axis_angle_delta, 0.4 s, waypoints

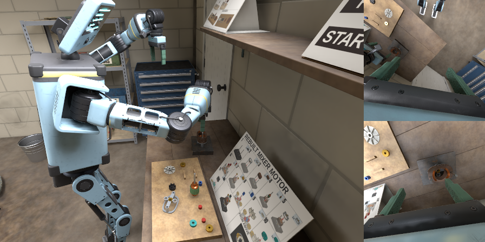R 531 -252 1010, -1 0 -100, 53 85 0, 95. L 432 11 1316, 0 0 -100, 0 100 0, 110. Base. Camera -54 -992 1547, 46 74 -48, 84 -54 -2

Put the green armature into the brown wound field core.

right position: -10.3 -11.3 2.5; rotation: -0.01 -1.00 0.00 0.2
left position: -0.1 0.0 0.1; rotation: 0.55 -0.83 -0.07 0.1
base: 0.0 0.0 0.0
